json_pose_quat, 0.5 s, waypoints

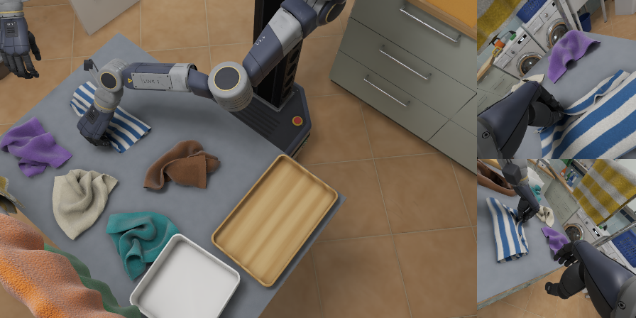R 578 -383 112, 10 10 -99, 74 66 14, 50, tips 15 15 125, 21 79 125, 4 79 126, -12 80 122, -27 82 109. L 609 -134 24, 0 0 -100, -98 18 0, 0, tips 15 -40 125, 21 -51 126, 4 -47 126, -12 -47 122, -28 -49 109. Base. Camera 766 494 1099, -30 -23 -93, -61 79 0
{"right": {"position": [0.578, -0.383, 0.112], "rotation": [0.027, 0.410, 0.909, 0.065], "gripper": 0.050, "thumb": [0.015, 0.015, 0.125], "index": [0.021, 0.079, 0.125], "middle": [0.004, 0.079, 0.126], "ring": [-0.012, 0.080, 0.122], "little": [-0.027, 0.082, 0.109]}, "left": {"position": [0.609, -0.134, 0.024], "rotation": [0.001, 0.641, -0.768, -0.001], "gripper": 0.000, "thumb": [0.015, -0.040, 0.125], "index": [0.021, -0.051, 0.126], "middle": [0.004, -0.047, 0.126], "ring": [-0.012, -0.047, 0.122], "little": [-0.028, -0.049, 0.109]}, "base": [0.000, 0.000, 0.000]}

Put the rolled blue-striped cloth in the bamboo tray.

{"right": {"gripper": 0.049, "index": [0.021, 0.080, 0.126], "little": [-0.027, 0.081, 0.109]}, "left": {"position": [0.614, -0.133, 0.036], "rotation": [0.020, 0.627, -0.779, -0.024], "thumb": [0.017, -0.054, 0.121], "index": [0.020, -0.043, 0.123], "middle": [0.005, -0.044, 0.124], "ring": [-0.012, -0.048, 0.122]}}
